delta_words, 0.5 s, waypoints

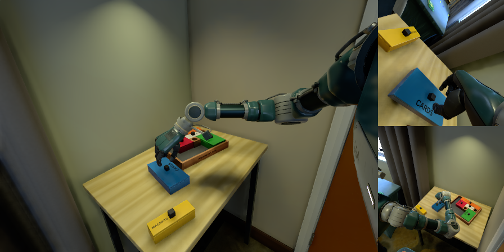R -109 373 548, -24 94 23, -79 -5 -61, 21, tips 15 22 124, 15 72 126, 6 43 74, -10 40 66, -22 39 59. Base. Camera 1211, -2 39 92, 100 6 0

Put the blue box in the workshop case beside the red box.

R left 1 down 20 away 1 close 14t500508500i501487500m500500500r500500500l500500500 B500500500
